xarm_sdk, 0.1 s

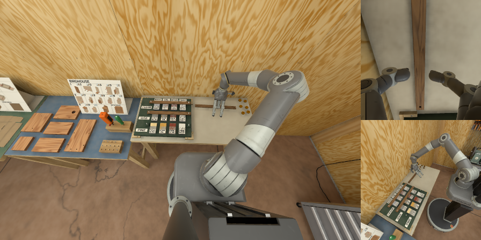R 649 -146 49, 0 0 -100, -99 11 0, 36, tips 0 -33 159, 30 124 157, 0 26 159, -30 124 157. Base. Camera 7 157 879, 50 1 -87, 1 -100 0
arm.set_servo_cartesian([648.6, -145.9, 48.8, 179.8, 0.1, -96.3])
arm.set_gripper_position(199)
arm.move_thumb(0.0, -33.2, 159.2)
arm.move_index(30.3, 124.2, 157.1)
arm.move_middle(0.0, 25.7, 159.5)
arm.move_ring(-30.3, 124.2, 157.0)
base.move(0.0, 0.0, 0.0)

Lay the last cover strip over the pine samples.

arm.set_servo_cartesian([648.5, -145.6, 48.5, 179.8, 0.1, -96.3])
arm.set_gripper_position(193)
arm.move_thumb(0.0, -29.4, 157.9)
arm.move_index(30.3, 125.4, 156.9)
arm.move_middle(0.0, 27.0, 160.2)
arm.move_ring(-30.3, 125.4, 156.8)
